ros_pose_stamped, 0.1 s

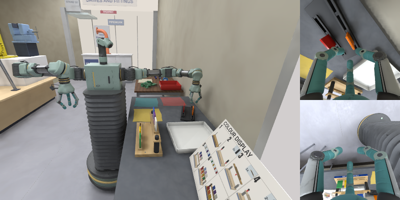R 401 -149 230, 0 1 -100, -79 61 0, 44, tips 0 -30 146, 26 15 147, -26 15 146. L 155 764 150, 0 0 -100, 31 95 0, 34, tips 0 25 147, 22 -12 147, -22 -12 147. Base. Camera 1294 307 617, -93 7 -37, 7 100 1
right_pose: {position: {x: 0.4006, y: -0.1491, z: 0.2300}, orientation: {x: -0.439, y: 0.898, z: 0.004, w: 0.003}}
right_gripper: {position: 0.0438}
right_thumb: {thumb_x: 0.0000, thumb_y: -0.0302, thumb_z: 0.1463}
right_index: {index_x: 0.0256, index_y: 0.0147, index_z: 0.1466}
right_middle: {middle_x: -0.0260, middle_y: 0.0148, middle_z: 0.1461}
left_pose: {position: {x: 0.1548, y: 0.7643, z: 0.1497}, orientation: {x: 0.156, y: 0.988, z: -0.002, w: 0.002}}
left_gripper: {position: 0.0336}
left_thumb: {thumb_x: 0.0000, thumb_y: 0.0246, thumb_z: 0.1467}
left_index: {index_x: 0.0216, index_y: -0.0122, index_z: 0.1465}
left_middle: {middle_x: -0.0216, middle_y: -0.0123, middle_z: 0.1468}
base: {forward: 0.0000, left: 0.0000, turn_left: 0.000}

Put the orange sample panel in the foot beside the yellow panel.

right_pose: {position: {x: 0.4004, y: -0.1493, z: 0.2296}, orientation: {x: -0.439, y: 0.898, z: 0.003, w: 0.003}}
right_gripper: {position: 0.0441}
right_thumb: {thumb_x: 0.0000, thumb_y: -0.0300, thumb_z: 0.1461}
right_index: {index_x: 0.0255, index_y: 0.0149, index_z: 0.1466}
right_middle: {middle_x: -0.0270, middle_y: 0.0155, middle_z: 0.1462}
left_pose: {position: {x: 0.1499, y: 0.7710, z: 0.1166}, orientation: {x: 0.157, y: 0.988, z: 0.000, w: 0.001}}
left_gripper: {position: 0.0334}
left_thumb: {thumb_x: 0.0000, thumb_y: 0.0247, thumb_z: 0.1466}
left_index: {index_x: 0.0218, index_y: -0.0122, index_z: 0.1464}
left_middle: {middle_x: -0.0218, middle_y: -0.0123, middle_z: 0.1468}
